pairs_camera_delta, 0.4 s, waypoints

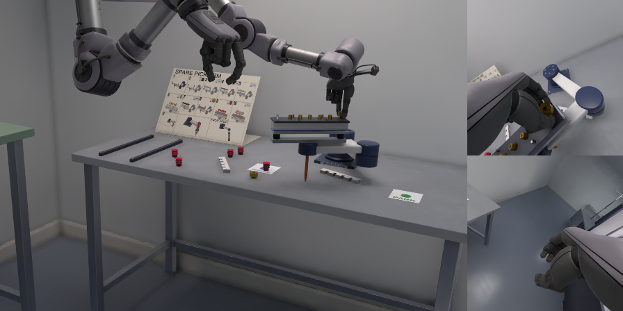R -25 -166 1118, -3 96 28, 89 15 -43, 32, tips 15 23 124, 23 71 125, 5 71 125, -11 40 66, -27 37 59. L 345 -133 1674, -3 96 28, -6 28 -96, 24, tips 15 -28 124, 22 -67 126, 5 -67 125, -11 -40 66, -27 -38 59. Base. Camera 564, 3 -96 -28

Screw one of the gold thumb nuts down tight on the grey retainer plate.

R: position x=+0 y=-1 z=+0 rotation rx=+0.0 ry=-0.3 rz=+0.0 grip=+1 thumb thumb_x=+0 thumb_y=-1 thumb_z=+0 index index_x=+0 index_y=-1 index_z=+0 middle middle_x=+0 middle_y=+0 middle_z=+0 ring ring_x=+0 ring_y=+1 ring_z=-1 little little_x=+0 little_y=+0 little_z=+0 | L: rotation rx=-1.0 ry=+31.9 rz=+9.5 grip=-17 thumb thumb_x=+1 thumb_y=-13 thumb_z=-3 index index_x=-1 index_y=+9 index_z=-2 middle middle_x=+0 middle_y=+5 middle_z=-2 ring ring_x=+0 ring_y=+0 ring_z=-5 little little_x=+0 little_y=+0 little_z=-4 | base forward=+0 left=+0 turn_left=+0.0
